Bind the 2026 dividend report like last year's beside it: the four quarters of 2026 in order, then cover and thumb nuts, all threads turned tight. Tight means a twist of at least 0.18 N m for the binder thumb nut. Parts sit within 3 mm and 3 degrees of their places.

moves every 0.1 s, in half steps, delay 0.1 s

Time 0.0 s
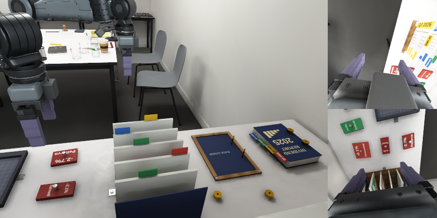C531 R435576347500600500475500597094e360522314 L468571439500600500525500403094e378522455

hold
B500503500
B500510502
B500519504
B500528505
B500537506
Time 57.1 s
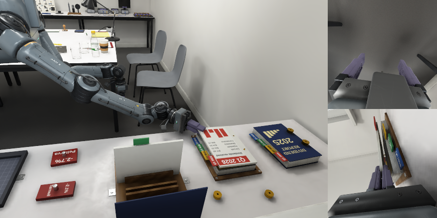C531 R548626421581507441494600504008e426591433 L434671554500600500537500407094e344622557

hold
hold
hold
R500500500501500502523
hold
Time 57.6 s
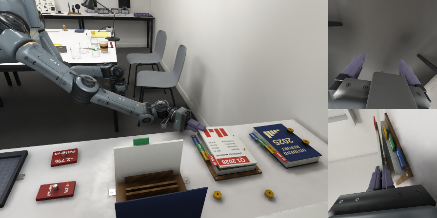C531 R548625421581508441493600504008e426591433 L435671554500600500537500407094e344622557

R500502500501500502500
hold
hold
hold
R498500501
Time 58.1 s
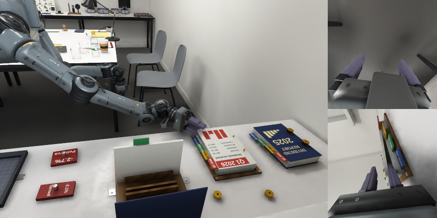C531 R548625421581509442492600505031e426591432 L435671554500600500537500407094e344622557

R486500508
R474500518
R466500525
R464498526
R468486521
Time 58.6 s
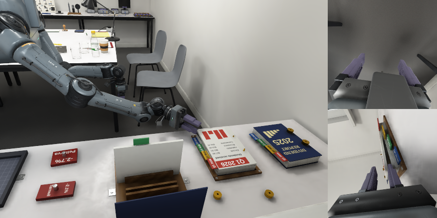C531 R541625426581509442492600505031e423593427 L434671554500600500537500407094e344622557

R480468514
R509450504495496503500
R537434492487492510500
R546422475480486514500
R538418458477480516500
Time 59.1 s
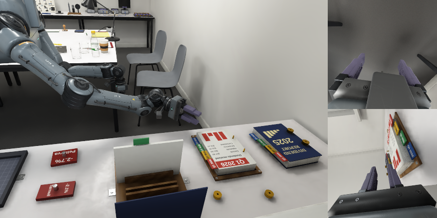C531 R545610426583510446485599496031e424587418 L435671554500600500537500407094e344622557

R517424439474476518500
R497432425472474519500
R482442420471472518500
R472452419471472518500
R464460417471472518500
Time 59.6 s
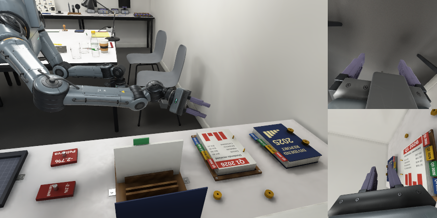C531 R544592406592513464474590465031e413572388 L435671553500600500537500407094e344622557

R461464416471472518500
R456472415471472518500
R453476414471472518500
R453480414473472517500
R450484413473472517500
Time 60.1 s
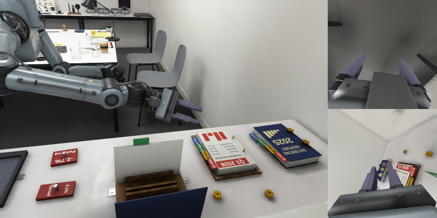C531 R531584382597521485474571434031e394546369 L435671553500600500537500407094e344622557

R447490413473474517500
R446494414472474515500e452430487
R444500415470472516500
R442504416473472517500
R440508417473472517500
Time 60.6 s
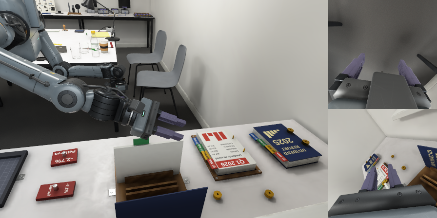C531 R515584358594535502485546412031e382527366 L434671554500600500537500407094e344622557

R440508417472472515500
R440512417472472515500
R439516415471472518500
R439518418471472518500
R439518418470472516500
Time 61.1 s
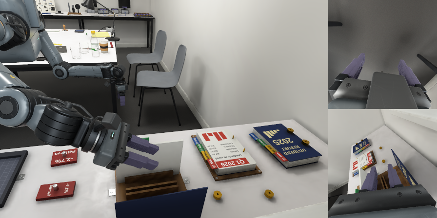C531 R498587334584552515506518402031e380521366 L435671554500600500537500407094e344622557

R439524418470470516500
R444532426471470518500
R466550455481482511500
R488562484493494504500
R497560499
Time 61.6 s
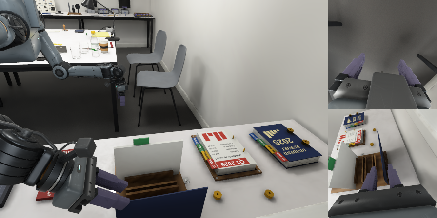C531 R486598319574564519525500403031e385531366 L435671553500600500537500407094e344622557

R500544500
R502522499
hold
hold
hold
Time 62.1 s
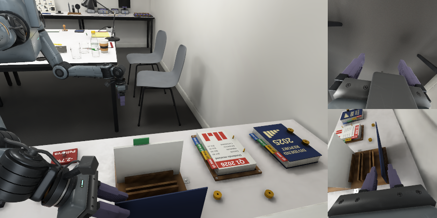C531 R486604319574564519525500403031e386535366 L435671554500600500537500407094e344622557

hold
hold
R500500500500500500469
hold
hold
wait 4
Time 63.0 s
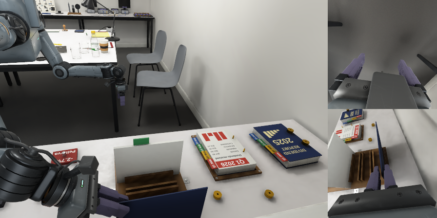C531 R486604319574564519525500403003e386535366 L435671554500600500537500407094e344622557

hold
R500496500
R498492501
R498484501
R500476500
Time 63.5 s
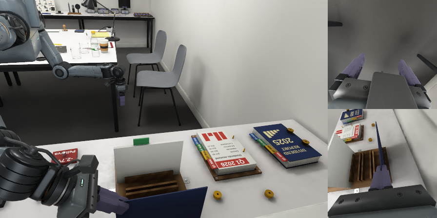C531 R486603319574565519525500403002e385533366 L435671554500600500537500407094e344622557

R503468501
R501462502
R500456500
R500452500
R505444504504504500500
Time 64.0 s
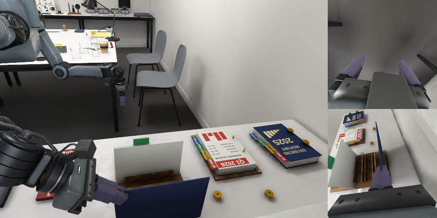C531 R486593319574565519525500403002e384526366 L435671554500600500537500407094e344622557

R513440513513512502500
R525436527522520505500
R537432538529526506500
R542434547534530505500
R545440552534530503500
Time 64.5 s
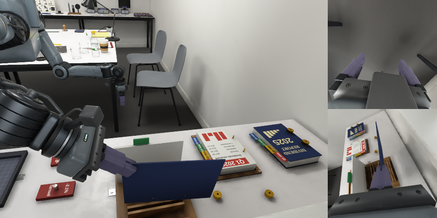C531 R493576326575564518507519402002e382515369 L435671554500600500537500407094e344622557

R547448555535532500500
R548456560534532498500
R547466563533532496500
R548476564533532496500
R547488570533530492500
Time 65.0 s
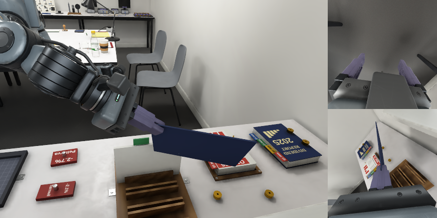C531 R506564343580558514478550416002e382510371 L435671554500600500537500407094e344622557

R547500574532532490500
R546512577529532490500
R545524578528532488500
R544532581526530485500
R544538581523530484500
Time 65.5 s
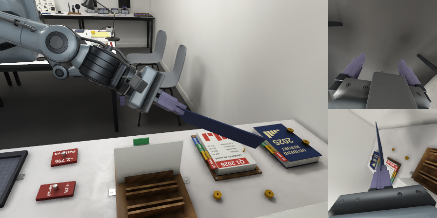C531 R519567364588547503462574444002e385518369 L435671554500600500537500407094e344622557

R543544579523530484500
R542548577522530482500
R538550575518528480500
R536552572515528479500
R536554572515528479500
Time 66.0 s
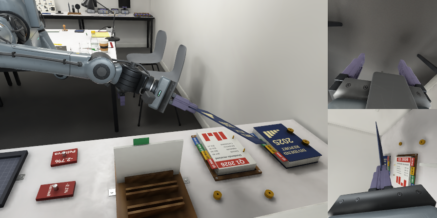C531 R531579385593533485464589471002e396549370 L435671553500600500537500407094e344622557

R536556572514528477500
R535560570513528478500
R532562569512528477500
R530564569509526476500
R529566567506526475500
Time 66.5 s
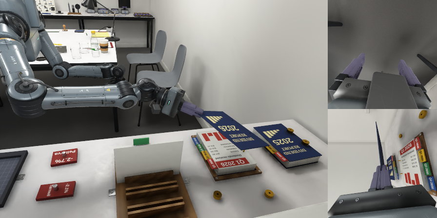C531 R540596405591517462478597492002e411582392 L435671553500600500537500407094e344622557

R526568559506526475500
R523568554504522476500
R516564542502518480500
R509560527501514486500
R506550513501510490500
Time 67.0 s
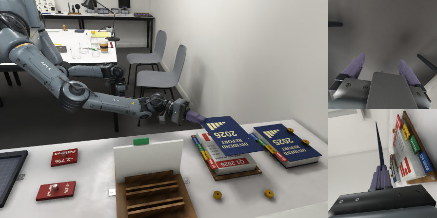C531 R547615420583502444497600499002e423593429 L435671554500600500537500407094e344622557

R502536503
R502524499
hold
hold
R499500498
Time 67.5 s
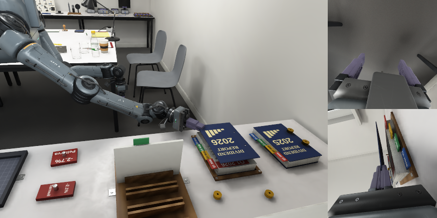C531 R547622421581500442500600500002e424594438 L434671553500600500537500407094e344622557

hold
R502504499
R504512500
R503516501
R501514502
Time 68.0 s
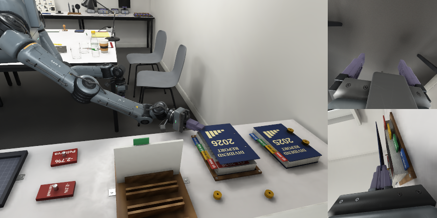C531 R548624421581500442500600500002e425594441 L435671553500600500537500407094e344622557

R500508500499502503500
R500504500497502507500
R502500499496500509500
R499500498496500512500
R499494498497500514500
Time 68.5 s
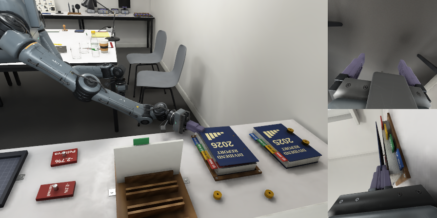C531 R548626421581503442494600498002e425594439 L435671554500600500537500407094e344622557

R502494499497500514500
R502498499496500509500
hold
hold
hold
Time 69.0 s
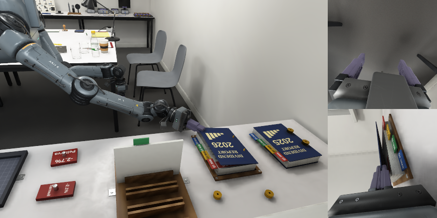C531 R548625421581509442486599496002e424594435 L435671554500600500537500407094e344622557

hold
hold
R499502498
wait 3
R500502500501500502511
hold
